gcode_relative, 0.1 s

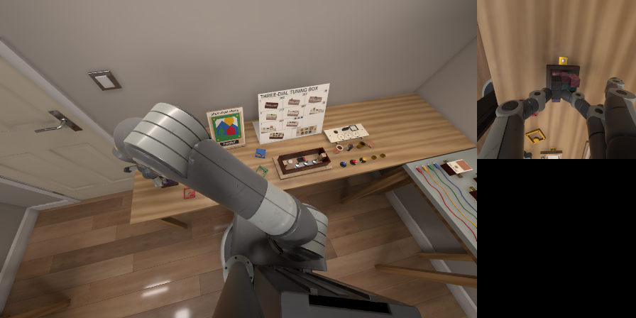R 284 571 96, 5 2 -100, 95 30 5, 13, tips 0 -20 175, 30 102 174, 0 17 178, -30 94 177. Base. Camera 5 163 841, 48 4 -87, 9 -100 0

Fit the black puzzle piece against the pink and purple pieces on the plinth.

G91 G1 X0.1 Y0.0 Z-2.5 A0.0 B0.0 C0.0 S0.0
